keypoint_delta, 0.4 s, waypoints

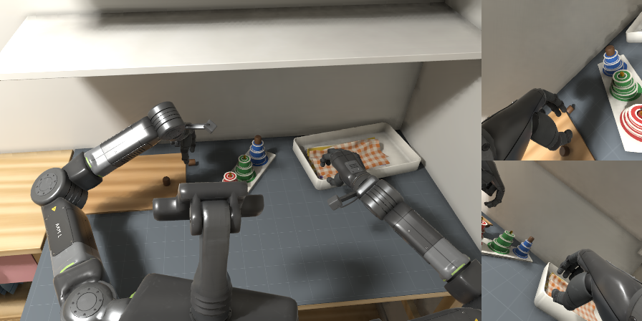R 245 748 792, -19 79 58, -24 -61 75, 30, tips 15 24 124, 21 69 125, 4 69 125, -13 70 122, -28 72 109. L -148 748 863, 1 100 1, -7 1 -100, 34, tips 15 -22 124, 23 -71 125, 6 -71 126, -10 -40 66, -21 -39 60. Base. Camera 855, 0 67 74, 100 -1 0

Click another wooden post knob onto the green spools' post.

R499500500500497503502502497t500500500i500501500m500500500r500500500l500500500 L433547476500500494501501503t500500500i500500500m500500500r500500499l500500500 B500500500
